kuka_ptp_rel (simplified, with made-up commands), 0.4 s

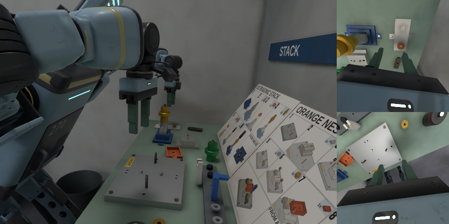R joints 153 49 -98 117 -63 95 86, 414 -215 217, 1 -1 -100, -31 -95 0, 50. L joints -12 121 45 104 112 -84 18, 480 379 149, -1 0 -100, 27 96 0, 52. Torso joints 369. Base. Camera 500 -738 393, -3 97 -25, 100 4 5

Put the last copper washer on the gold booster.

R: PTP_REL {A1 0.02, A2 0.07, A3 0.01, A4 0.06, A5 0.00, A6 0.01, A7 0.00}
L: PTP_REL {A1 -7.06, A2 0.07, A3 -2.85, A4 -3.17, A5 -3.67, A6 7.57, A7 -3.28}
SET_base({forward -0.2, left -0.3, turn_left -0.02})
